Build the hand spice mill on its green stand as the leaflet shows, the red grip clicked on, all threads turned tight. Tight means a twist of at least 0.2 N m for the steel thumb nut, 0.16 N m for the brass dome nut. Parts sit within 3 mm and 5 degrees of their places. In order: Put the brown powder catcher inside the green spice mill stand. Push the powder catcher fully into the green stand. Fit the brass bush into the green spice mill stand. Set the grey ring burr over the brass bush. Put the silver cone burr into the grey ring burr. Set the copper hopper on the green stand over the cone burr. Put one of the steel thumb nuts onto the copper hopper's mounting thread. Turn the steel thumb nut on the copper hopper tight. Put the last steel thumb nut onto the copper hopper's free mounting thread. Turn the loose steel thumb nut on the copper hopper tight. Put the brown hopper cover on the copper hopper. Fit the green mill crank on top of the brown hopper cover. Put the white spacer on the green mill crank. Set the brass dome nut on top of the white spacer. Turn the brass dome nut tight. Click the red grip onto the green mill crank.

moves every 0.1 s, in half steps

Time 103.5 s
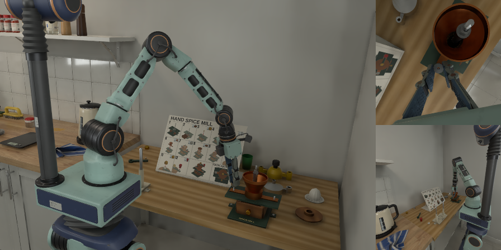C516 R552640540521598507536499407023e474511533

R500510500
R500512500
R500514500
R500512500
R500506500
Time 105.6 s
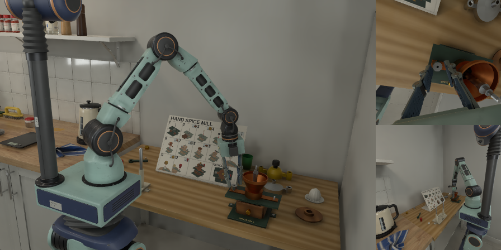C516 R552641540516599502596484521033e479510525

R499500502480400502500
R500502500482400503500
R500502500482400503500
R500500500484398503500
R499500502484400505500
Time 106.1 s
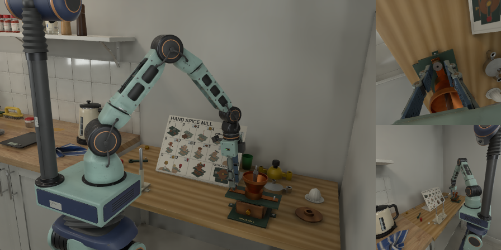C516 R552641540512599498537497593033e484511519

R500500500485406506500
R499500502488422505500
R500500500492440504500e506504494
R499502502495464503500
R499500502497486501500
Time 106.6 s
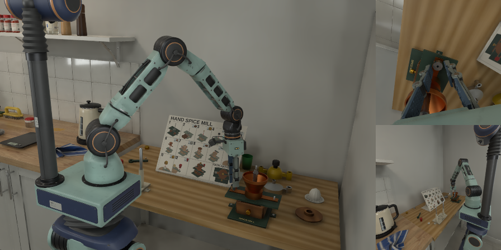C516 R552641540510599496481506598033e486512516

R500500500
hold
hold
R503512499503500503500
R504520495504500506467e525514483
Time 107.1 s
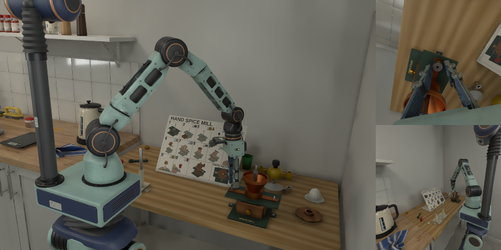C516 R552643540508600497481505598033e487513515

R504516495e519510485
hold
hold
hold
hold
